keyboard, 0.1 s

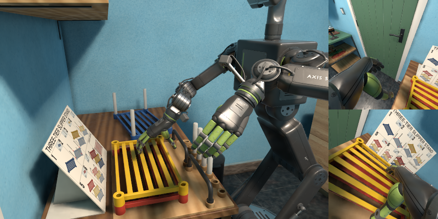R -37 475 833, -1 100 0, -97 -1 -23, 96, tips 15 -26 115, 21 120 116, 4 120 117, -12 121 113, -28 115 94. L 95 271 531, -51 82 25, 44 0 90, 76, tips 15 -1 125, 21 -92 125, 4 -92 126, -13 -92 122, -27 -94 107. Base. Camera 591, -1 34 94, 100 2 0

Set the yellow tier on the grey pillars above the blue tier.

R> a1 f12 x1 L> x1
